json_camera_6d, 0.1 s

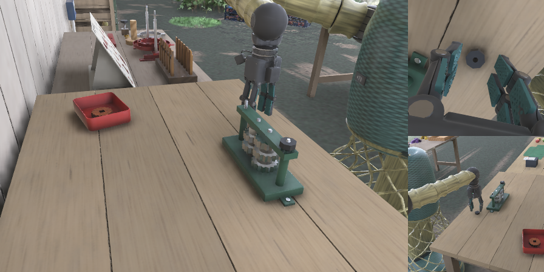R 146 -75 866, -4 86 50, 84 -24 48, 49. Base. Camera 418, 4 -86 -50
{"arm": {"position": [0.146, -0.075, 0.866], "rotation": [-0.537, -0.443, 0.718, 0.843, -0.238, 0.483], "gripper": 0.049}, "base": [0.000, 0.000, 0.000]}

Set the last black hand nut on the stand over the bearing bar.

{"arm": {"position": [0.146, -0.071, 0.869], "rotation": [-0.533, -0.444, 0.720, 0.845, -0.236, 0.480], "gripper": 0.049}, "base": [0.000, 0.000, 0.000]}
